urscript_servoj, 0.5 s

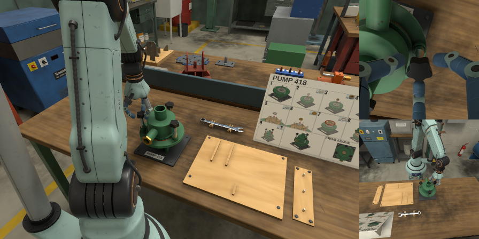R joints -27 7 118 -5 47 -46, 343 178 164, 1 0 -100, 23 97 0, 42, tips 0 -29 146, 26 15 147, -25 15 147. Torso joints 273. Base. Camera -199 -261 653, 71 35 -61, 43 -90 -2
servoj([-0.4780, 0.1206, 2.0640, -0.0900, 0.8288, -0.7996])
rq_move(179)
set_thumb([0.000, -0.029, 0.146])
set_index([0.026, 0.015, 0.147])
set_middle([-0.025, 0.015, 0.147])
set_torso([0.273])
set_base([0.000, 0.000, 0.0000])

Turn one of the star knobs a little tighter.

servoj([-0.4771, 0.1192, 2.0635, -0.0879, 0.8306, -0.9745])
rq_move(204)
set_thumb([0.000, -0.021, 0.146])
set_index([0.021, 0.013, 0.147])
set_middle([-0.020, 0.012, 0.147])
